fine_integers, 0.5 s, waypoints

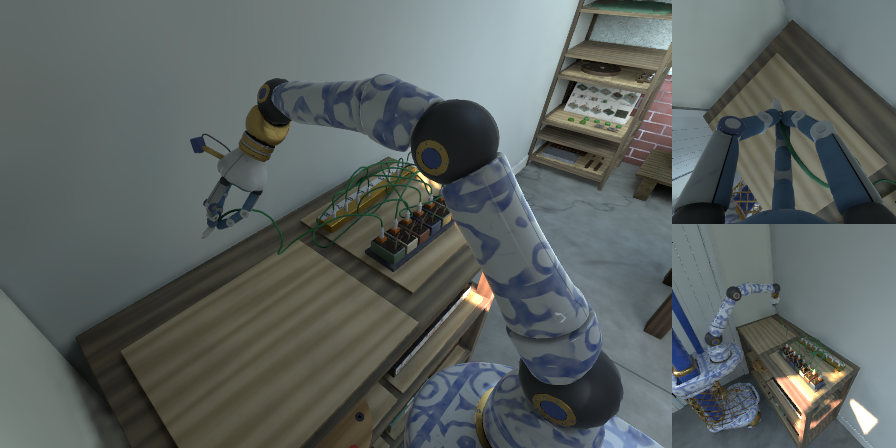R 651 141 1115, 22 55 -80, 29 -82 -49, 1, tips 0 -14 147, 6 2 148, -6 2 148. Base. Camera 100 369 1537, 55 -55 -63, -72 -69 -3
65064,14120,111496,-25333,-2966,-3934,138,0,-1365,14669,551,225,14809,-618,195,14819,0,0,0

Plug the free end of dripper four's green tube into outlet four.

65058,13960,111616,-25320,-2963,-3937,98,0,-535,14260,-854,-472,13993,807,-511,13997,70,-10649,1
